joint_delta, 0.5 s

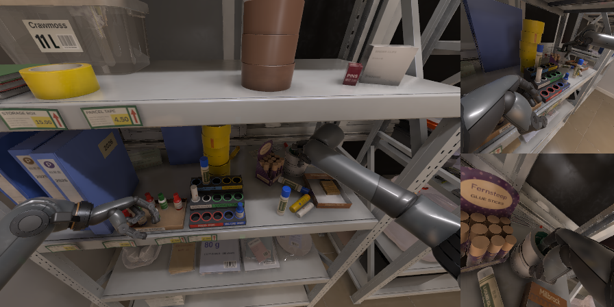R joints 51 53 -47 87 43 -63 45, 729 -254 1082, 7 -2 -100, 100 -3 7, 14, tips 17 32 123, 25 64 125, 6 62 125, -14 43 56. L joints -24 51 23 138 96 -67 19, 396 243 1098, -18 -67 -72, -96 27 -1, 31, tips 17 -24 123, 26 -71 125, 6 -71 125, -13 -40 67. Torso joints 763. Base. Camera 138 5 1535, 81 4 -58, 5 -100 0

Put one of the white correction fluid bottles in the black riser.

R524530536539562450461517t500490500i501508500m500510500r500498509 L642646361514278515731501t500500500i500500500m500500500r500500500 B500500500
